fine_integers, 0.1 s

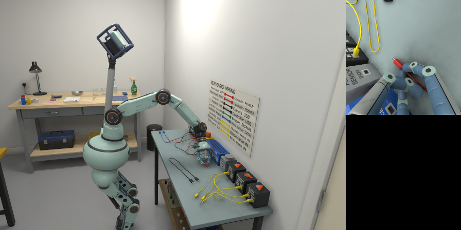R 557 -326 16, -1 -60 -80, 2 80 -60, 14, tips 0 28 102, 8 2 143, -8 2 143. Base. Camera -18 -1521 795, 25 91 -32, 97 -26 3
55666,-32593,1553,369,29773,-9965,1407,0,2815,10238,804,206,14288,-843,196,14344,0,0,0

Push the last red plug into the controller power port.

55663,-32590,1558,371,29773,-9966,0,0,2787,10156,-122,136,13865,37,135,13927,1,-2,0
